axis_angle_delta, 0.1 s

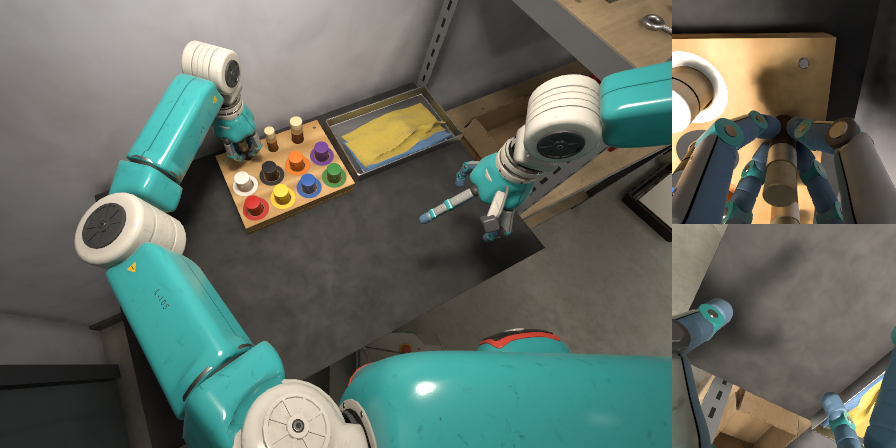R 370 1 171, 1 0 -100, 95 30 1, 92, tips 0 -53 123, 96 0 108, 0 52 123, -96 0 109. L 551 439 60, 1 -1 -100, 30 95 -1, 13, tips 0 12 123, 13 0 123, 0 -15 124, -14 0 122. Base. Camera 122 248 642, 41 -3 -91, 2 -100 4

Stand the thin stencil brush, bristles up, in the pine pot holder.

right gripper: 9.2; thumb: 0.0 0.0 0.0; index: 0.0 0.0 0.0; middle: 0.0 0.0 0.0; ring: -0.1 0.0 -0.1
left position: 0.0 0.0 -0.3; gripper: 0.0; thumb: 0.0 -0.7 -0.4; index: -1.1 0.0 -0.4; middle: 0.0 1.2 -0.6; ring: 0.8 0.0 -0.4
base: 0.0 0.0 0.0
